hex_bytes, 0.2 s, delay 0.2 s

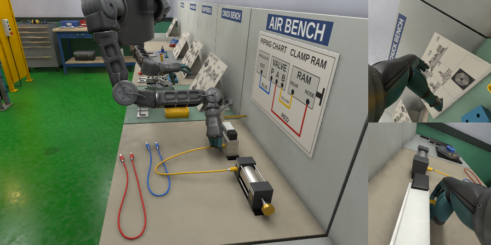R 160 564 909, 25 97 -3, -18 2 -98, 0, tips 14 36 105, 18 58 108, 6 45 63, -10 43 56. L -11 423 1472, 47 71 52, -82 57 -4, 96, tips 15 12 123, 21 -106 124, 4 -106 125, -13 -107 122. Base. Camera 1445, 0 44 90, 100 -1 0

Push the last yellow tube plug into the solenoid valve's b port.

805802803800800800FF0800800800800800800800800800800800800800800800800800800000800800800800800800800800800800800800800800800
